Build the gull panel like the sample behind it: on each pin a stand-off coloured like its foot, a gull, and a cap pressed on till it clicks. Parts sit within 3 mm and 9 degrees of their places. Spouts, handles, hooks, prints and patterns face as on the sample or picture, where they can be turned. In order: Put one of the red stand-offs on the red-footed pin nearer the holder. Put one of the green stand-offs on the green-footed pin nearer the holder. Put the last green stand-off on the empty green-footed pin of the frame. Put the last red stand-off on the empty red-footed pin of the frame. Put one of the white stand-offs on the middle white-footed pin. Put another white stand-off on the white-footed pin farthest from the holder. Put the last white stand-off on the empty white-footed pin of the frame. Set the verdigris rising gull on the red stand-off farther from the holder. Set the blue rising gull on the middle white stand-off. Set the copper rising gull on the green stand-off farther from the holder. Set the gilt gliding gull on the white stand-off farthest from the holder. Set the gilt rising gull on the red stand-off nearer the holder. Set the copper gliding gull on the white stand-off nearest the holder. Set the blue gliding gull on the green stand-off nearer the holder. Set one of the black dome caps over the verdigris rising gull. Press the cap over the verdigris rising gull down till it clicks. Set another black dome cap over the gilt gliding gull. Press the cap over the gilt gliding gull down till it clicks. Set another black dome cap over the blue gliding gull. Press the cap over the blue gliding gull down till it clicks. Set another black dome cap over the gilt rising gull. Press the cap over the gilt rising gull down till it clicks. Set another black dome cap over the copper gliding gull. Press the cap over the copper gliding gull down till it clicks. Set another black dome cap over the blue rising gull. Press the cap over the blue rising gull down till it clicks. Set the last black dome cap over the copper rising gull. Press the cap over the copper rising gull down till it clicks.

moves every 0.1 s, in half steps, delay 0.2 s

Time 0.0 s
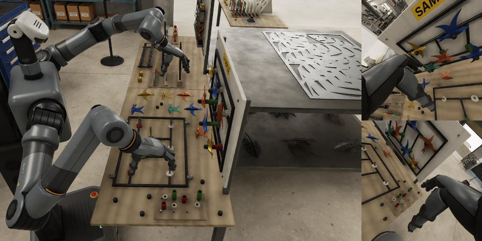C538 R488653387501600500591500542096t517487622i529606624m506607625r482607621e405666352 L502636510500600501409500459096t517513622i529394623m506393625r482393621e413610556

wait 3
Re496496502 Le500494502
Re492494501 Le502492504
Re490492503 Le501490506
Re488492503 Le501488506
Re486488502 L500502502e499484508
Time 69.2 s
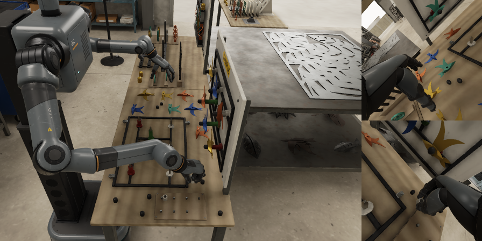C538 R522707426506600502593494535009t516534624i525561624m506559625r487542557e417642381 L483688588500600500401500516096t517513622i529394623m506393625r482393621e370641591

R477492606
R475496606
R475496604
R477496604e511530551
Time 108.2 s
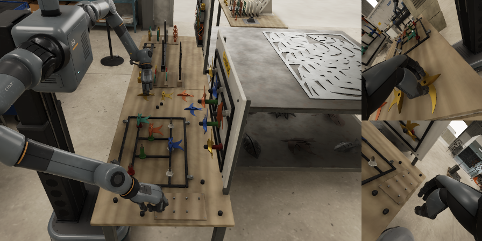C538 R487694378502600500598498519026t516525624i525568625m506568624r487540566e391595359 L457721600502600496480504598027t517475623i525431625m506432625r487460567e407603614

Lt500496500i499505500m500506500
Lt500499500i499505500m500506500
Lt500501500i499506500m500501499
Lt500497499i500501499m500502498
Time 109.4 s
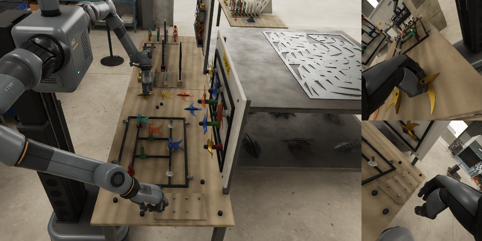C538 R487694378502600500598498519026t516525624i525568625m506568624r487540566e391595359 L457722600502600496480504598015t517470623i525438624m506438625r487460562e407604614

L507476491500496500500
L520470464500482500500
L533468437500468500500r500499498
L543468420500460500500
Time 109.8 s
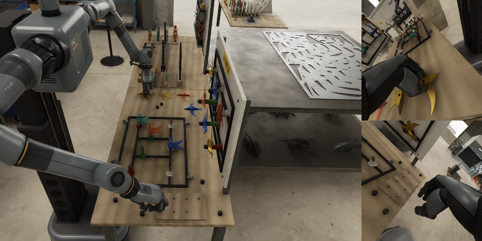C538 R487694378502600500598498519026t516525624i525568625m506568624r487540566e391595359 L460717595502600497472504596015t517470623i525438624m506439625r487460559e406600615

L547468415500456500500
L548472413498454498500r500499499
L550474413498454498500
L548478411500454500500
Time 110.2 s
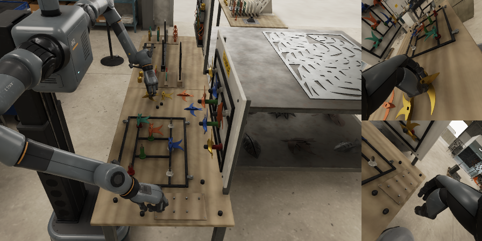C538 R487694378502600500598498519026t516525624i525568625m506568624r487540566e391595359 L469711579503600497446504584015t517470623i525438624m506439625r487459557e404596615

L548480409500454500500
L550480409500454498500
L550480411500454498500
L550482411500454498500
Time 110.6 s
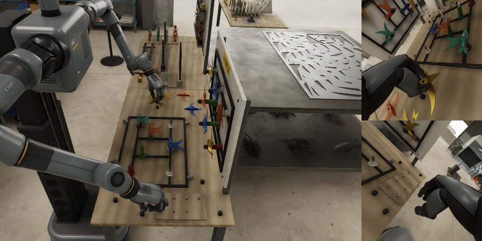C538 R487694378502600500598498519026t516525624i525568625m506568624r487540566e391595359 L479707559504600498421504561015t517470623i525438624m506439625r487458557e402604615

L552486411500454498500
L552492411500452498500
L550500409500454498500
L548506413500456498500
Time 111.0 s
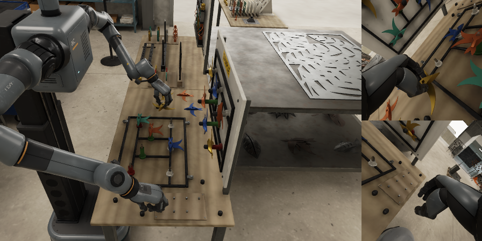C538 R487694378502600500598498519026t516525624i525568625m506568624r487540566e391595359 L490704540504600499405505530015t517470623i525438624m506439625r487458557e404626607

L543508422500462498500
L530508443500472500500
L518506466500482500500
L507502487
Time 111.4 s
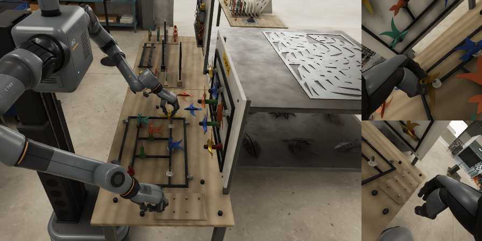C538 R487694377502600500598498519026t516525624i525568625m506568624r487540566e391595359 L499705523505600500400505501015t517470623i525438624m506439625r487458557e410645591

hold
L500500502
hold
hold
